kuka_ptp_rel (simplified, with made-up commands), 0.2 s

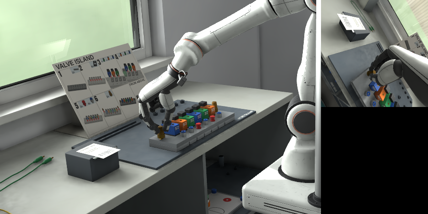R joints -20 -13 130 -20 32 -8, 506 145 81, 4 -18 -98, 91 42 -4, 8, tips 20 49 176, 34 76 177, 9 81 178, -14 59 80, -31 59 73. Torso joints 403. Base. Camera -564 1422 656, 61 -74 -29, -78 -62 -8

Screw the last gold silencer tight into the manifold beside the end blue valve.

PTP_REL {A1 -3.54, A2 -0.04, A3 0.61, A4 -14.92, A5 2.25, A6 20.51}
GRIP(0.0)
SET_ring({ring_x 0.2, ring_y 0.9, ring_z -0.6})
